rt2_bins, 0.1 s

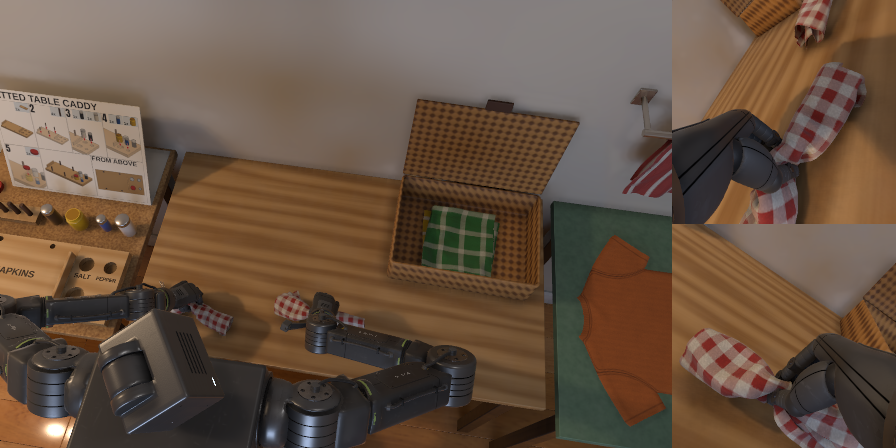R 379 -156 64, 2 17 -98, 99 -11 0, 0, tips 14 29 105, 18 42 106, 3 41 106, -11 39 102, -23 40 92. L 365 164 16, 0 0 -100, -75 66 0, 0, tips 14 -33 103, 18 -46 106, 2 -45 105, -11 -45 103, -26 -47 94. Base. Camera -50 -260 1420, 45 6 -89, 14 -99 1

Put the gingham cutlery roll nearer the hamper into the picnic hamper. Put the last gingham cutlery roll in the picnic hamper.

0 128 128 128 128 128 128 255 128 128 128 128 128 128 128 128 128 128 128 128 128 128 128 128 128 128 128 128 128 104 128 133 128 128 125 127 128 126 128 129 128 128 128 126 128 128 128 128
